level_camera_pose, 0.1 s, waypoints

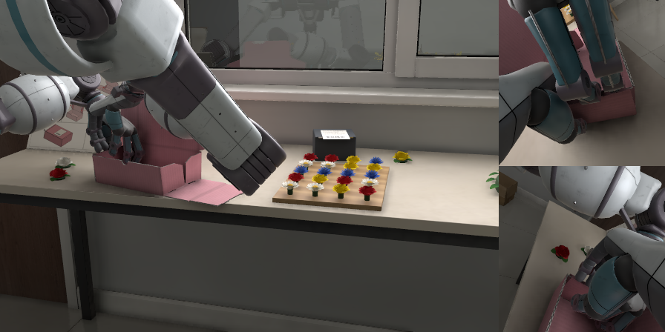R -380 353 1435, -10 99 9, -83 -14 54, 24, tips 21 36 153, 30 80 154, 6 80 154. L -371 424 1508, -4 100 -6, -96 -2 26, 5, tips 18 -54 151, 29 -75 155, 6 -83 152. Base. Camera 1199, 0 28 96, 100 2 0
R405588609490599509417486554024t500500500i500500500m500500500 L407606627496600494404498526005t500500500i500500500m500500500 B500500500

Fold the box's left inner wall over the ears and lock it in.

R406596609495600506416492554028t500500501i501503502m500505502 L407608627495600494404496526005t500501500i499499500m500499500 B501500501
